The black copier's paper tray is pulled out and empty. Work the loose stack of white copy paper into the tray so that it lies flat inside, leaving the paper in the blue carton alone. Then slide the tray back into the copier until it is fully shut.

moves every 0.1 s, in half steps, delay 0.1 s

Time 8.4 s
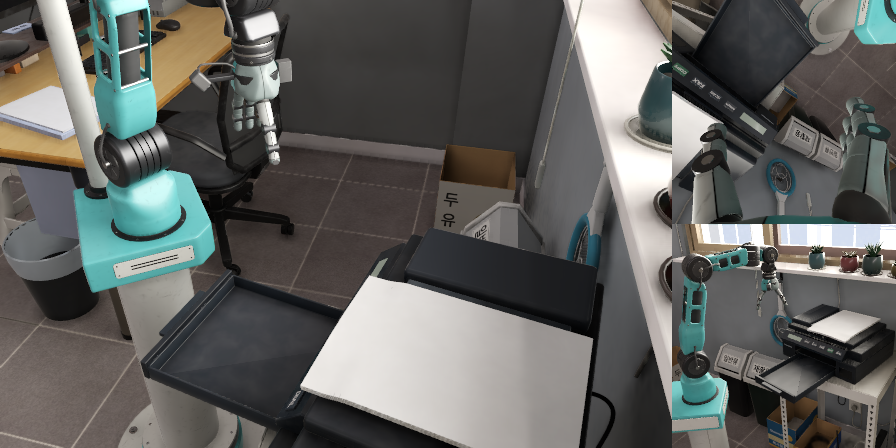C536 R470607451499600501460499592106t500436622i519562623m500562623r481562623

hold
R501502498499502498500t500503500i500496500m500496500r500496500
R502506493499508496500t500507500i500493500m500493500r500493500
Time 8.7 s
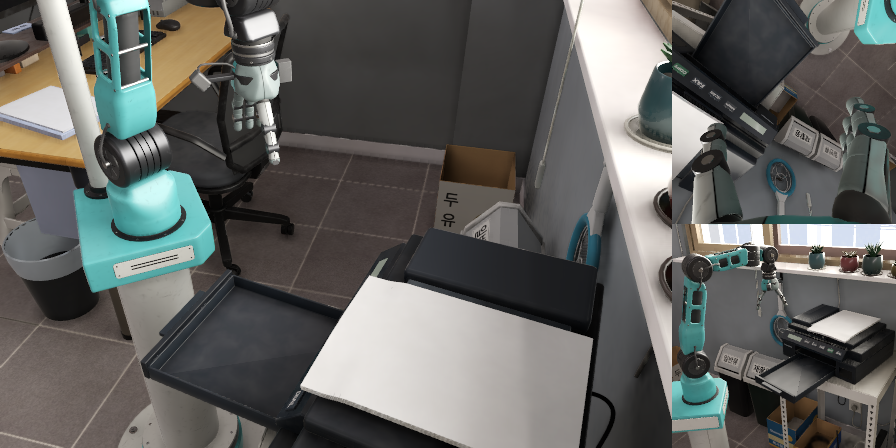C536 R471607451500600500461500592106t500437622i519561623m500561623r481561623

R505512488496516493500t500510500i500490500m500490500r500490500
R509518481495524489500t500511499i500490499m500490499r500490499
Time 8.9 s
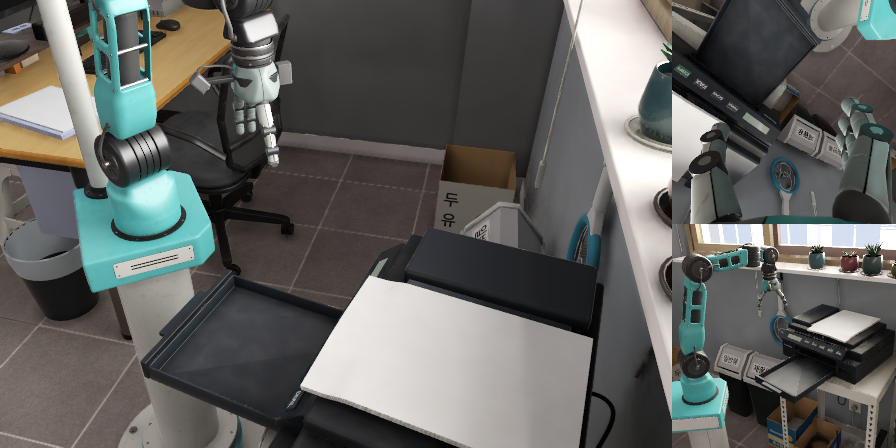C536 R471608450502600499466502594098t500442622i519555624m500555624r481555624

R512522471493532483500t500509499i500490499m500490499r500490499
R515528464494540479500t500508500i500490500m500490500r500490500
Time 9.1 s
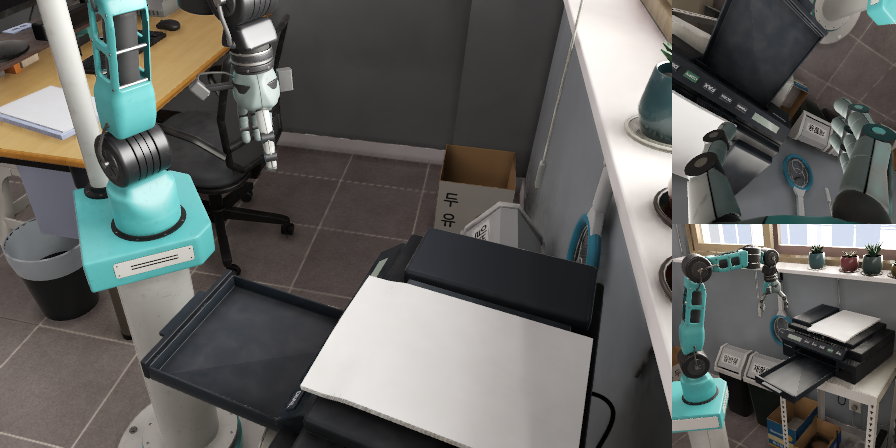C536 R473611447508600496478506597085t500449622i519549623m500549623r481549623

R516532462495544474500t500506500i500489500m500489500r500489500
R517534460497546474500t500506500i500488500m500488500r500488500
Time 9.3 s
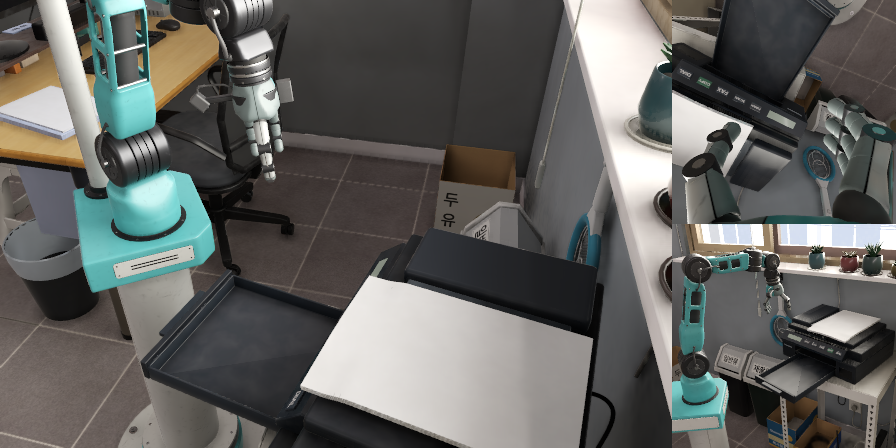C536 R475614442516598492496509599076t500452622i519543623m500543623r481543623

R515534460500546473500t500507500i500488500m500488500r500488500
R516534462502546472500t500508499i500488500m500488500r500488500
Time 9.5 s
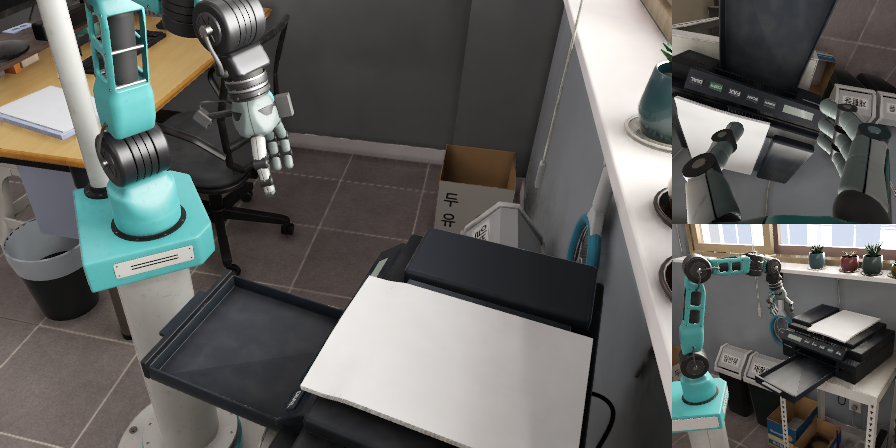C536 R477618438524596488514508599066t500455622i519536623m500536623r481536623

R516532462504546472500t500509499i500488500m500488500r500488500
R516532462508546471500t500510500i500490500m500490500r500490500
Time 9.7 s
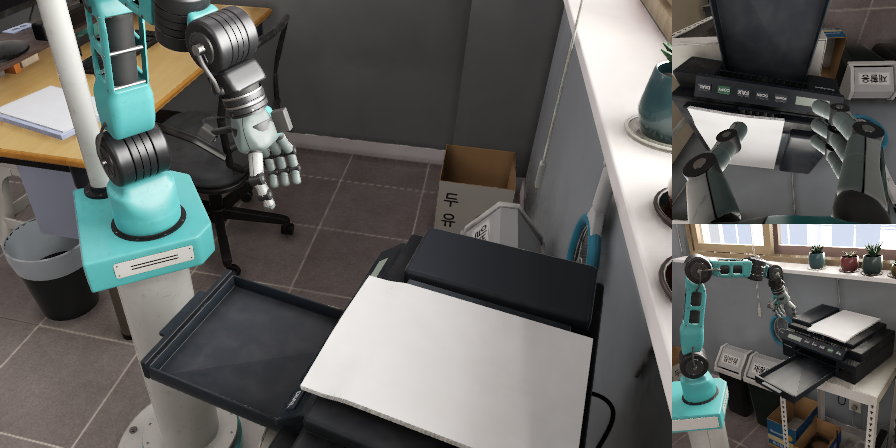C536 R479622434532594485532505595055t500459622i519529623m500529623r481529623

R516532462511546472500t500510500i500495500m500495500r500495500
R515532464512544471500t500510500i500496500m500496500r500496500
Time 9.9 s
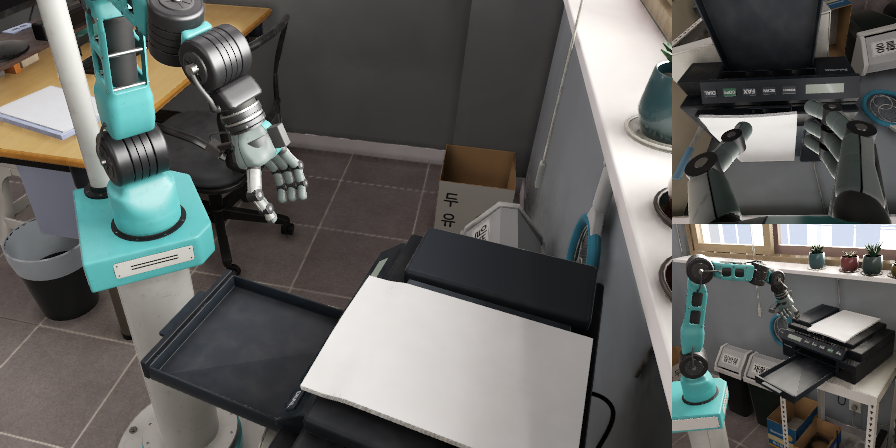C536 R481625429539590482549496587045t500464622i519524623m500524623r481524623

R515530464514542469500t500511500
R515530464516540470500t500501500i500499500m500499500r500499500
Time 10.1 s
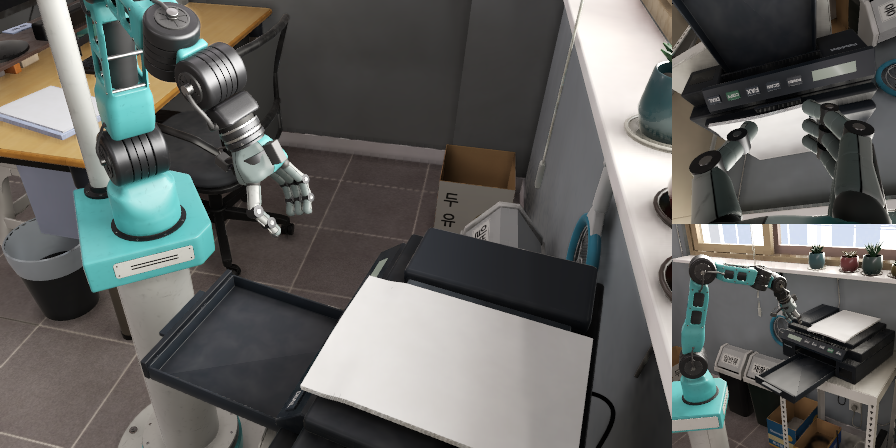C536 R482629425546586480561485578038t500470622i519523623m500523623r481523623

R515530464518540470500t500507499i500495499m500495499r500495499
R513530465518540470500t500502500i500499500m500499500r500499500
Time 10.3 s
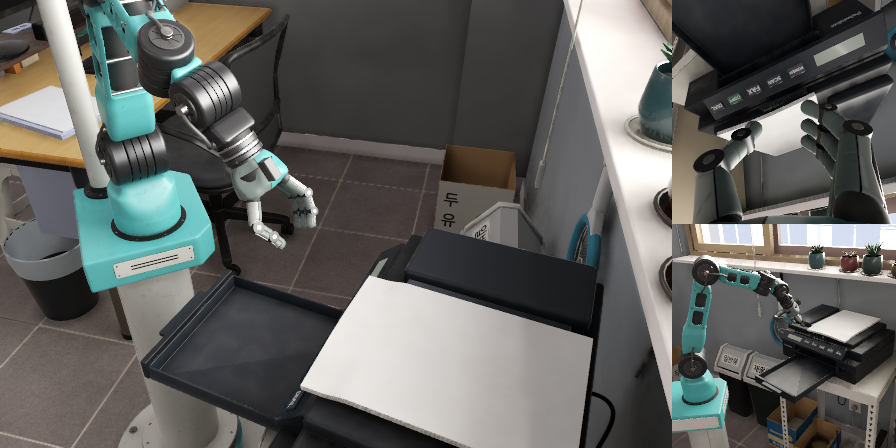C536 R484632421552582478570473566035t500471622i519522623m500522623r481522623

R513530467520540469500t500505500
R515530466522538469500t500506499i500498500m500498500r500498500
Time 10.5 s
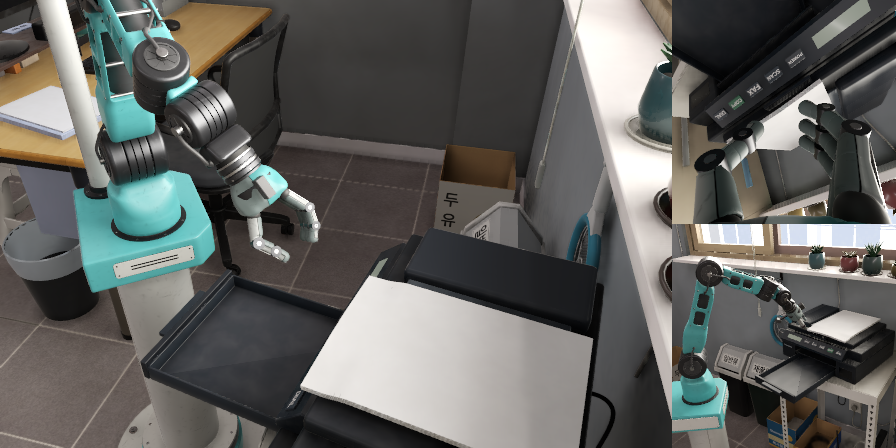C536 R486635418558578476575460552032t500474622i519521623m500521623r481521623

R513530467522536469500t500513496i500494498m500494498r500494498
R513528467524536468500t500501500i500501500m500501500r500501500
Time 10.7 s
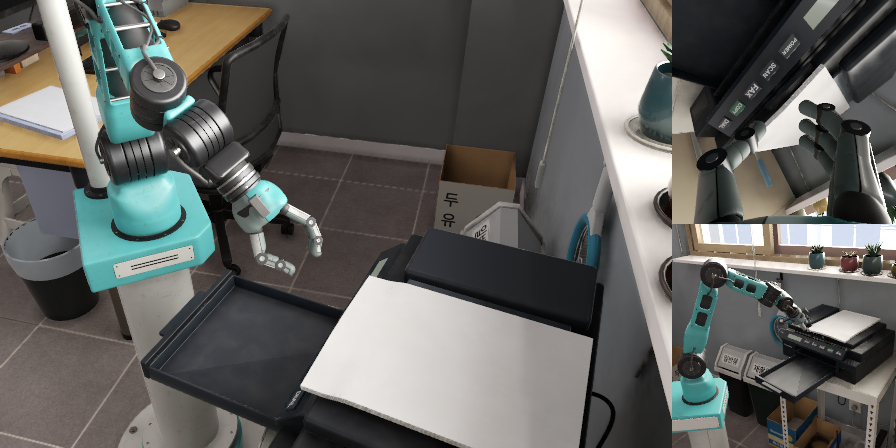C536 R488639414564572473576447537025t500478621i519519623m500519623r481519623

R514528469526534467500
R513530467526534467500
